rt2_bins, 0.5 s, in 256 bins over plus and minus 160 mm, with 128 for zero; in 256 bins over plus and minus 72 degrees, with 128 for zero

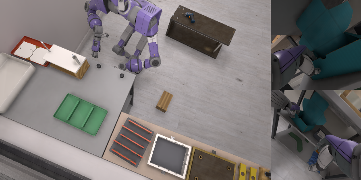R 381 -153 564, 8 -6 -100, 93 35 5, 60, tips 15 9 125, 21 84 126, 4 84 126, -13 85 122. L 547 189 481, 46 19 -87, -80 -32 -50, 13, tips 15 -32 125, 21 -61 125, 4 -61 125, -13 -65 122. Base. Camera 843 575 1721, -30 -18 -94, -59 81 3

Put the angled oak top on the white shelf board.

0 128 128 128 128 128 128 96 128 128 128 128 128 128 128 128 128 128 128 128 128 129 128 128 128 143 221 128 127 127 128 128 128 128 128 128 128 133 128 128 128 128
